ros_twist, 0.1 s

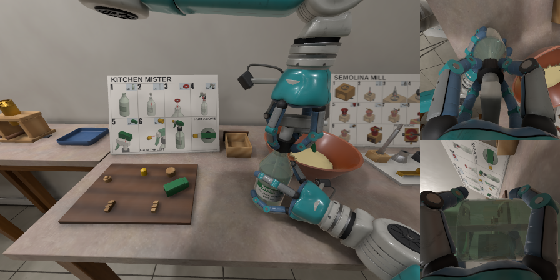R 440 29 69, 35 94 -2, -67 24 -70, 76, tips 0 -47 121, 43 0 122, 0 43 122, -44 0 121. L 432 10 188, 0 -1 -100, 60 80 0, 33, tips 0 25 123, 23 0 124, 0 -22 124, -23 0 123. Base. Head 26 31. Camera 157 39 329, 77 37 -52, 44 -90 0

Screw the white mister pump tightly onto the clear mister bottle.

right_twist: {linear: {x: 0.000, y: 0.000, z: 0.000}, angular: {x: 0.00, y: 0.00, z: 0.00}}
right_gripper: {position: 0.061}
right_thumb: {thumb_x: 0.000, thumb_y: 0.000, thumb_z: 0.000}
right_index: {index_x: 0.000, index_y: 0.000, index_z: 0.000}
right_middle: {middle_x: 0.000, middle_y: 0.000, middle_z: 0.000}
right_ring: {ring_x: 0.000, ring_y: 0.000, ring_z: 0.000}
left_twist: {linear: {x: 0.000, y: 0.000, z: 0.000}, angular: {x: -0.01, y: 0.04, z: -2.03}}
left_gripper: {position: 0.014}
left_thumb: {thumb_x: 0.000, thumb_y: -0.111, thumb_z: -0.075}
left_index: {index_x: -0.139, index_y: 0.000, index_z: -0.133}
left_middle: {middle_x: 0.000, middle_y: 0.145, middle_z: -0.122}
left_ring: {ring_x: 0.139, ring_y: 0.000, ring_z: -0.135}
cmd_vel: {linear: {x: 0.000, y: 0.000}, angular: {z: 0.00}}
head: {pan: 0.00, tilt: 0.00}
